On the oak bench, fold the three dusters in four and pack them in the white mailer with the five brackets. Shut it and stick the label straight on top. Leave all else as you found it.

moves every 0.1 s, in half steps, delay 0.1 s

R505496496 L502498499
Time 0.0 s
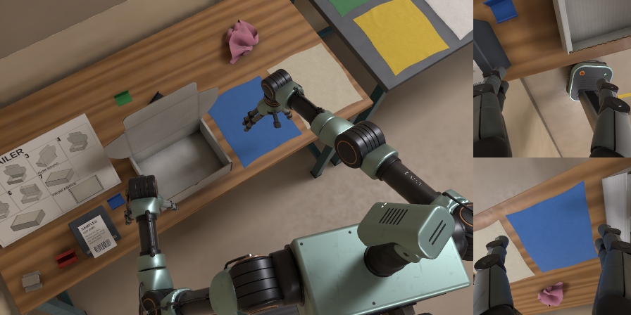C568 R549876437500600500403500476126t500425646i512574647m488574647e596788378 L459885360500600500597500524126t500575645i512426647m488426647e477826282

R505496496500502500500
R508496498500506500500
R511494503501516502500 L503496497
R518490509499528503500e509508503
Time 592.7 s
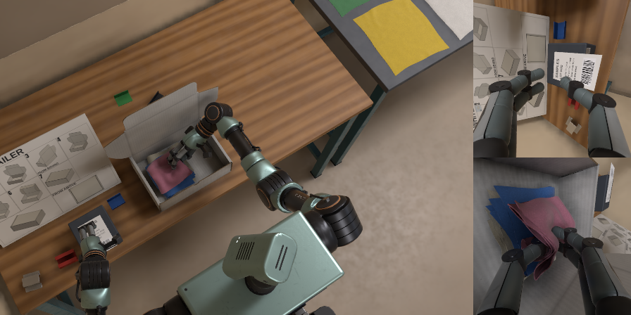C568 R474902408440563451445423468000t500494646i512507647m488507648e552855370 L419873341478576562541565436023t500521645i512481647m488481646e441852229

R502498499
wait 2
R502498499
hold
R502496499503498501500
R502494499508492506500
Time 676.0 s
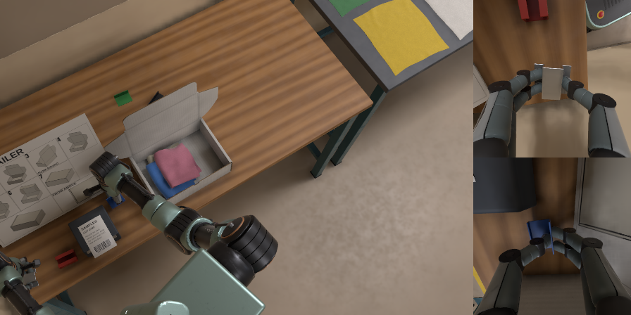C568 R424907382494600496445500583000t500492645i512506646m488507646e489836334 L367902314506600503533500406023t500520645i512480646m488480646e419836256

R502468499 L501462496500472500500
R502470499500498500500 L498464494500468500500
R502470499498494501500 L498466494500468500500
R502468499498492501500 L498468492500468500500
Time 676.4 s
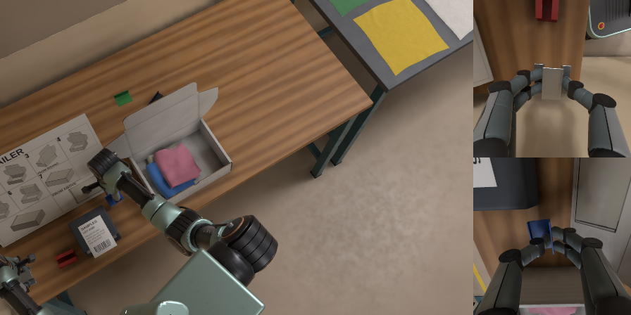C568 R424901382494600496444500583000t500492645i512506646m488507646e489837333 L366894313505600504551501414023t500520645i512480646m488480646e420837255

R502466499500490500500 L496470493500466500500
R502468499500488500500 L495472491500466500500
R502468499500486500500 L495474491500468500500
R503468501500486500500 L494478489500468500500
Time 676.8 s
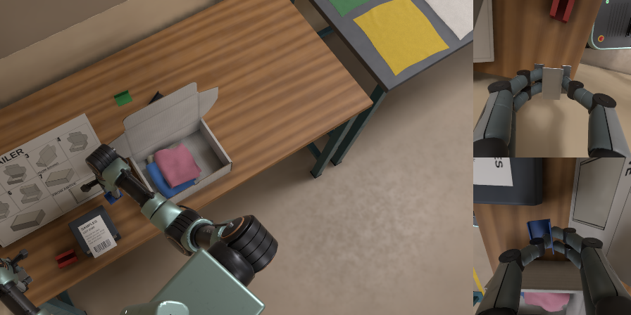C568 R424895382494600495437500578000t500492645i512506646m488507646e489837333 L365889312504600505570501429023t500520645i512480646m488480646e420837254

R503468501499488498500 L493482492500468500500
R501470502499488498500 L492484490500468500500
R501468502500488500500 L492486490500468500500
R500470500500488500500 L492490490500470500500
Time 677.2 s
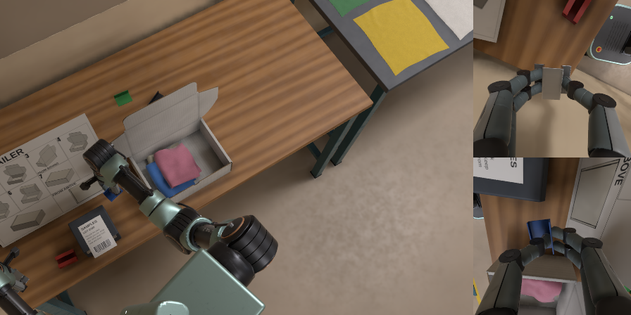C568 R424889383495600495430501572000t500492645i512506646m488507646e488836334 L363885310503600506585500447023t500520645i512480646m488480646e420838253

R502476499500490500500 L494492489500476500500
R502482499500492500500 L495494491500482500500
R503488501 L498496494500488500500
R502492499500498500500
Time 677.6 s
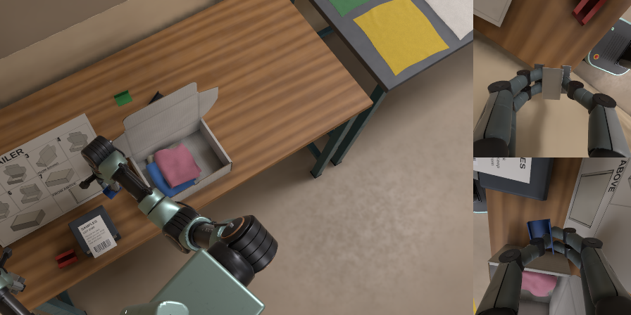C568 R424885383495600494426500567000t500492645i512506646m488507646e488835335 L362884308502600506592500462023t500520645i512480646m488480646e419838251

R502496499 L502498499
hold
hold
B500500499
B499497490
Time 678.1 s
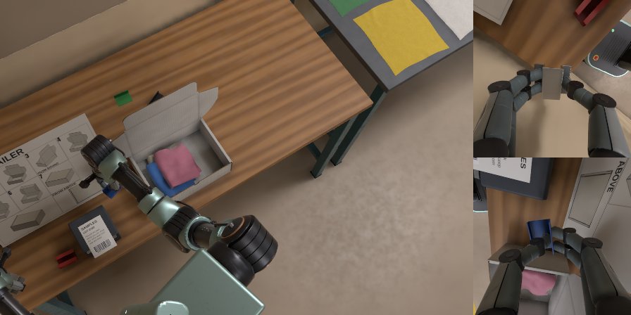C568 R424884383495600494425500567000t500492645i512506646m488507646e487835335 L362884309502600506593500463023t500520645i512480646m488480646e419838251

B496492473
B493486455
B491483443
B491482438
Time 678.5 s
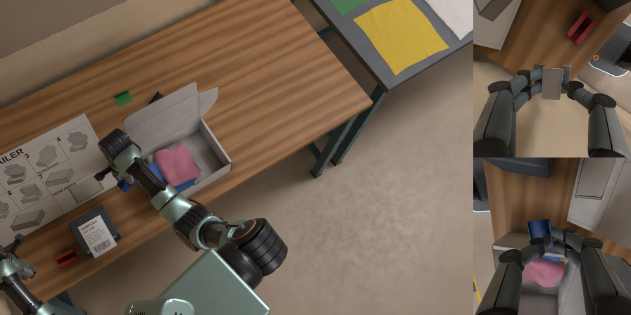C568 R439884390495600495432501573000t500492645i512506646m488507646e496835337 L370885322503600506589500455023t500520645i512480646m488480646e421838258

B491483441
B493486453
B495491469
R494496494502500499500
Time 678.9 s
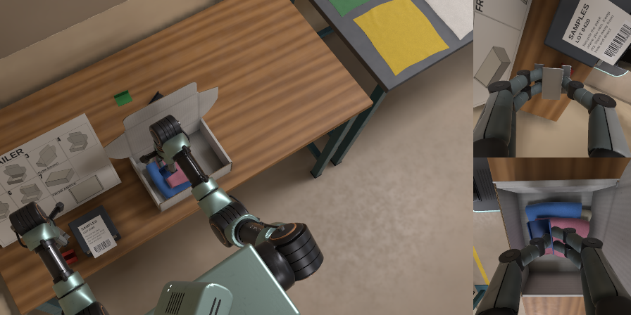C568 R472885401494600495445500583000t500492645i512505646m488507646e520835338 L392884345503600505580500441023t500520645i512480646m488480646e432838274

hold
hold
hold
R504498501
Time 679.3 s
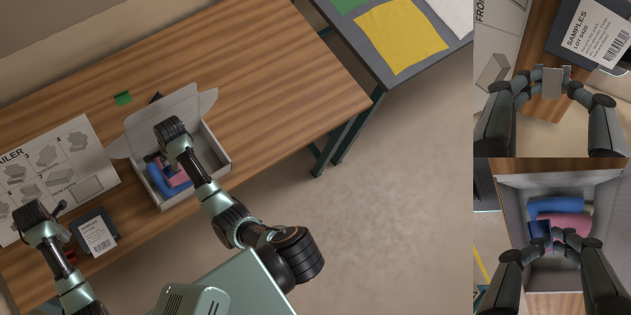C568 R470884400494600496445500583000t500492645i512506646m488507646e520835338 L391885344504600505580500440023t500520645i512480646m488480646e432838275

hold
hold
hold
hold
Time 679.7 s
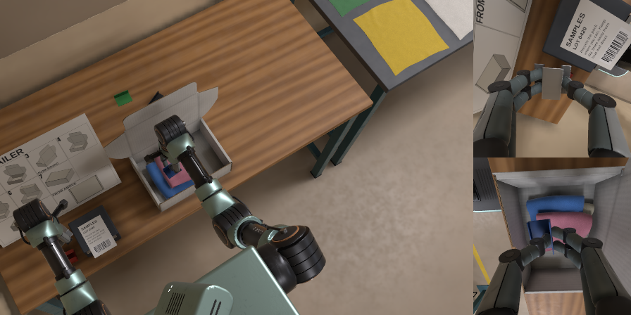C568 R471884401494600496445500583000t500492645i512505646m488507646e520835338 L392884344504600505580500440023t500520645i512480646m488480646e432838274

R499504498
R502510499
R503522501
R503532501
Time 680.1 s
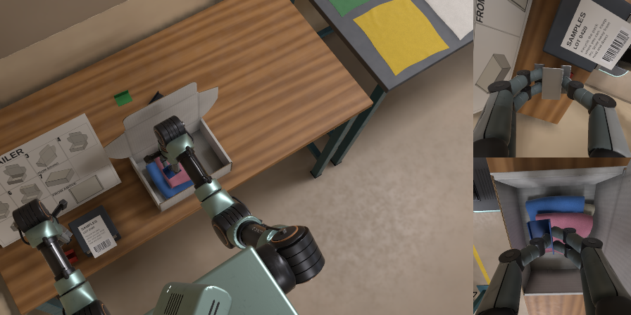C568 R471886401494600496445500583000t500492645i512505646m488507646e520835338 L392884344504600505580500440023t500520645i512480646m488480646e432838274

R503542501
R501548504
R501546504
R501538502
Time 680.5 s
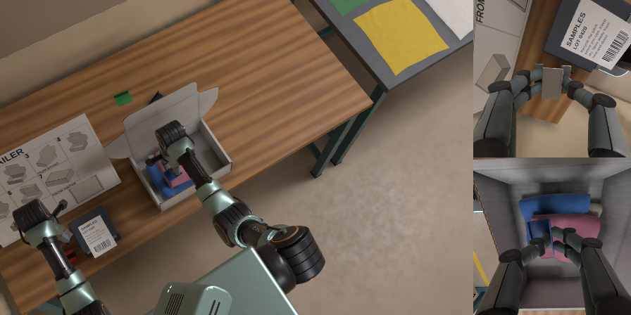C568 R471896402494600496445500583000t500492645i512506646m488507646e520835339 L392884344504600506580500440023t500520645i512480646m488480646e432838274

R503526501
R502514499
R502504499
R501500497
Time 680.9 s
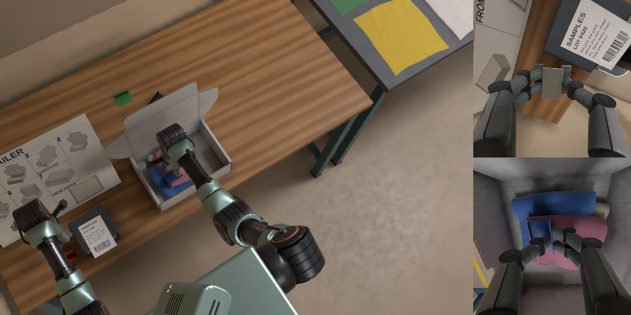C568 R471901402494600496445500583000t500492645i512506646m488507646e520835340 L392884344504600505580500440023t500520645i512480646m488480646e432838274

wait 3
R502498499
R502502499
R502504499
R501506497
